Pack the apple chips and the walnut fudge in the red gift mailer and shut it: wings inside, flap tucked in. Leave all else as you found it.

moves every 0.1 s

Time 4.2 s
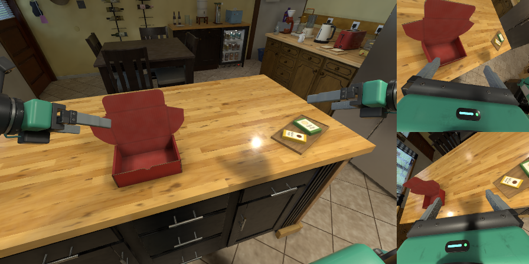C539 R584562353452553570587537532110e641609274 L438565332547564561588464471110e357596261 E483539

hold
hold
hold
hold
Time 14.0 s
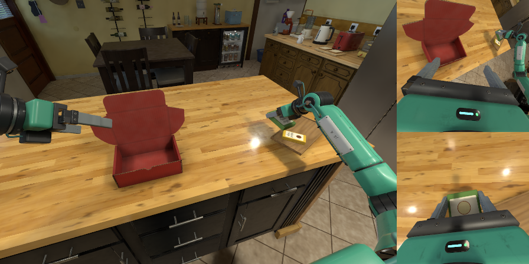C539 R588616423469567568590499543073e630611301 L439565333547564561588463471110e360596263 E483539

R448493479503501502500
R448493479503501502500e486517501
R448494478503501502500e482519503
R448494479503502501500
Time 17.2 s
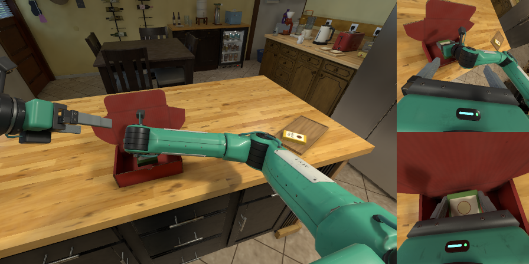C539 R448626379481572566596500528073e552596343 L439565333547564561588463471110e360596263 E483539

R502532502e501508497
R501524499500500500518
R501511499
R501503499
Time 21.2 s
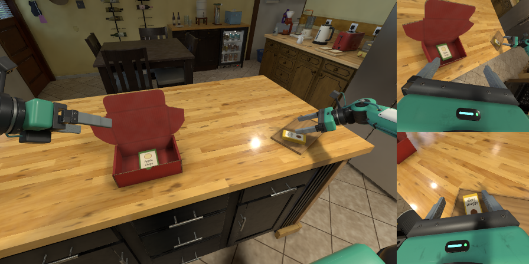C539 R613618402429558540549500587091e651566289 L439565333547564561588463471110e359596263 E483539

R528501504500496500500e493505515
hold
R499498499
hold
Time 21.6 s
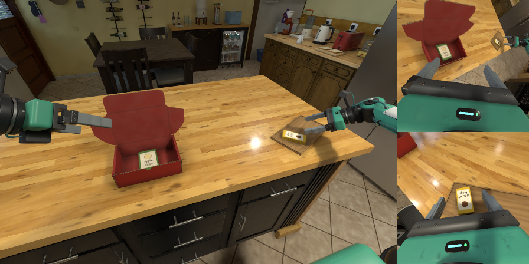C539 R620618403428558537546500589091e650567292 L439565333547564561588463471110e359596263 E483539

R497501500500500499494
R487513504499500498500
R475526508498499496492
R471530509498499496500
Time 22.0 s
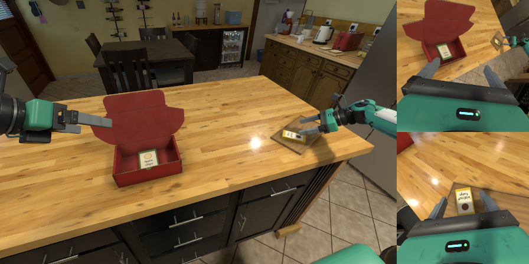C539 R615624406429561535545500589081e648569295 L439565333547564561588463471110e359596263 E483539

R476527508499500497500
R483523505
R487520503500500499500
R493511501
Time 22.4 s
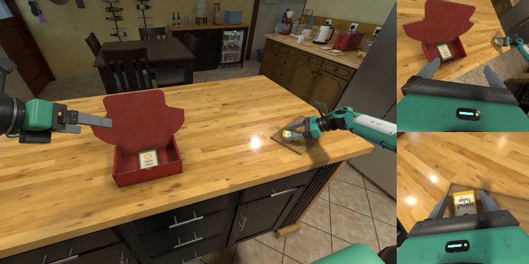C539 R607636409431563534545500589081e645574300 L439565333547564561588463471110e360596263 E483539

R497502500
hold
R500498499500500500462
hold
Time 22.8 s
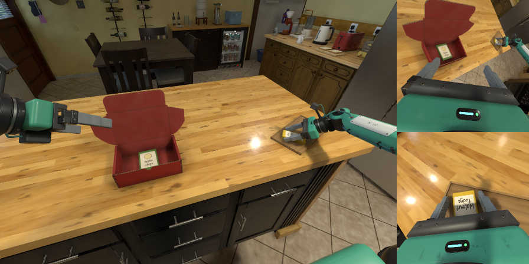C539 R606637409431564534545500589062e644574301 L439565333547564561588463471110e360596263 E483539

hold
hold
R498495498
R495477497
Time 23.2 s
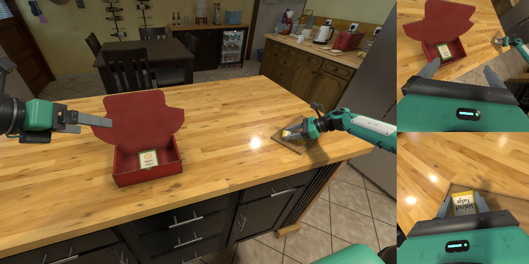C539 R606635409431564534545500589054e644574300 L439565333547564561588463471110e359596262 E483539

R489457496501502500500
R476456492501504500500
R463465489501505501500
R454478487501506502500
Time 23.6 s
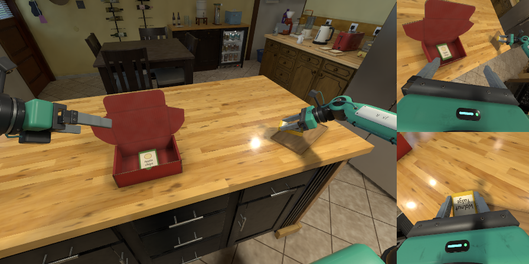C539 R594619406433563540550499586054e648568295 L439565333547564561588463471110e359596263 E483539

R450487486501507502500
R449491486501507502500
R449491485502507502500
R450492485502508502500
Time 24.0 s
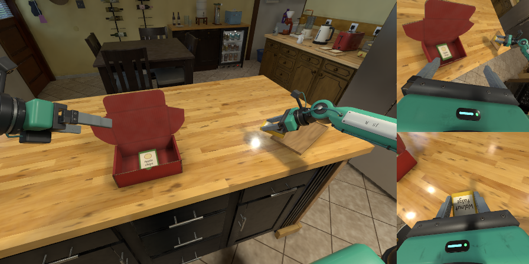C539 R572616400436560548560499580054e650567292 L439565333547564561588463471110e360596263 E483539

R450492485501508502500
R449492485501508501500e493498515
R449492486501508501500e490500518
R449492486501507502500
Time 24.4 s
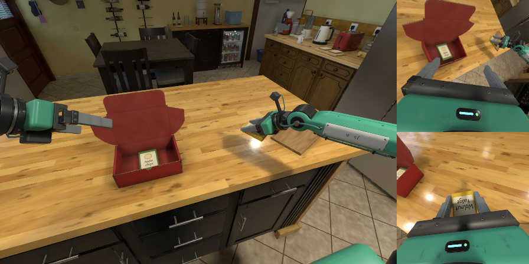C539 R550613394441558556569499573054e647567297 L439565333547564561588463471110e360596263 E483539

R449495486500507501500
R449494487501508501500
R449494488501508501500
R449494488501508501500e471514535
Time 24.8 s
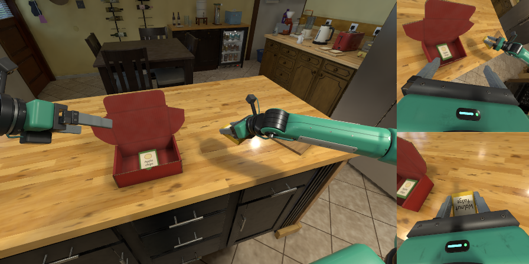C539 R527612389447557563576500565054e640572308 L439565333547564561588463471110e360596263 E483539

R449495488500508501500e466515537
R448496489500508501500e460518538
R448498489500507500500e454518538
R448498490500507500500e449516537
